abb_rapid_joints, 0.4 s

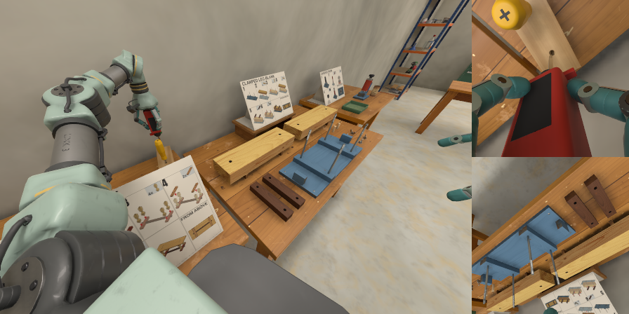R joints 140 47 -127 96 -72 82 102, 510 -232 351, 20 35 -92, -6 94 34, 142, tips 0 -82 147, 71 41 146, -71 41 147. L joints 118 66 -118 41 -121 120 79, 437 691 227, 0 0 -100, -84 54 0, 41, tips 0 25 145, 25 -15 146, -27 -16 146. Torso joints 332. Base. Head 32 40. Camera 98 47 576, 65 40 -65, 53 -85 0
T_ROB_R: MoveAbsJ [140.1,46.9,-126.6,95.8,-72.3,81.8,101.7], vmax, fine, tool0;
T_ROB_R: g_MoveTo 142.1;
T_ROB_R: Set_thumb [0.0,-81.8,146.6];
T_ROB_R: Set_index [70.9,41.2,146.4];
T_ROB_R: Set_middle [-70.8,41.3,146.6];
T_ROB_L: MoveAbsJ [118.4,65.8,-118.2,41.0,-121.4,119.6,79.4], vmax, fine, tool0;
T_ROB_L: g_MoveTo 40.5;
T_ROB_L: Set_thumb [0.0,24.9,145.5];
T_ROB_L: Set_index [24.6,-14.5,145.5];
T_ROB_L: Set_middle [-27.0,-15.9,146.0];
Set_torso [332.4];
Set_base [0.0,0.0,0.0];
Set_head [31.9,40.2];

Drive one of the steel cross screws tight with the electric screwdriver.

T_ROB_R: Set_thumb [0.0,-81.7,146.7];
T_ROB_R: Set_index [71.2,41.4,146.3];
T_ROB_R: Set_middle [-71.0,41.3,146.9];
T_ROB_L: MoveAbsJ [119.4,65.0,-118.9,39.8,-122.1,121.0,78.0], vmax, fine, tool0;
T_ROB_L: g_MoveTo 25.7;
T_ROB_L: Set_thumb [0.0,-0.5,132.6];
T_ROB_L: Set_index [-6.4,3.1,126.5];
T_ROB_L: Set_middle [5.7,3.4,126.8];
Set_base [0.1,0.0,0.0];
